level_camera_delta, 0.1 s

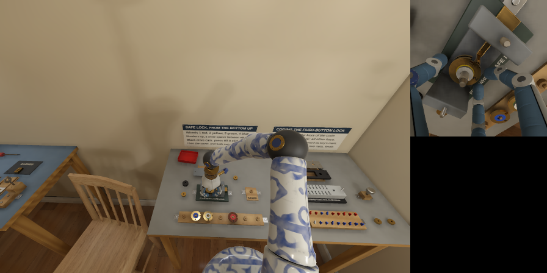R 28 767 470, 0 100 1, 8 0 -100, 47, tips 0 -58 147, 15 9 146, -17 9 146. Base. Camera 805, 0 64 77, 100 0 0

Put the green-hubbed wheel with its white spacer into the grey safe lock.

R500500500500500500503t500500500i503501501m499501500 B500500500
